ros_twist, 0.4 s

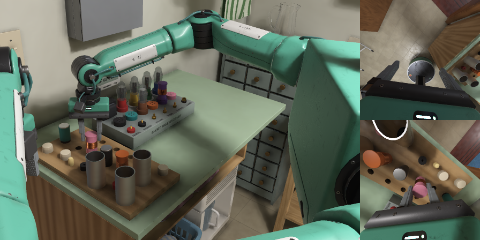R 666 -313 994, 0 0 -100, 96 29 0, 36. L 623 135 1165, 0 0 -100, 0 -100 0, 110. Base. Camera 310 555 1572, 9 -87 -49, -99 -14 6

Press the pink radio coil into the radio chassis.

right_twist: {linear: {x: -0.005, y: -0.017, z: 0.210}, angular: {x: 0.00, y: 0.00, z: 0.00}}
right_gripper: {position: 0.000}
left_twist: {linear: {x: 0.000, y: 0.000, z: 0.000}, angular: {x: 0.00, y: 0.00, z: 0.00}}
left_gripper: {position: 0.110}
cmd_vel: {linear: {x: 0.000, y: 0.000}, angular: {z: 0.000}}
